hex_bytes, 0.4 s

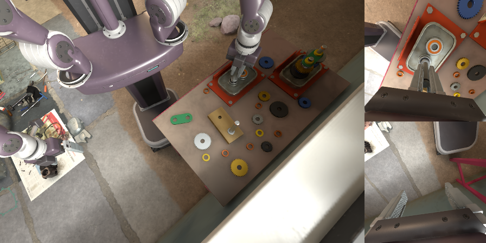R -487 592 89, 0 100 0, 91 0 42, 94. L 166 542 389, 1 100 -2, 87 -1 -49, 15. Base. Camera 1453, -8 94 34, 100 8 0

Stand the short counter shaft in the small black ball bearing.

7FB80480080080080000080E7FE7C5800800800FE0800800800
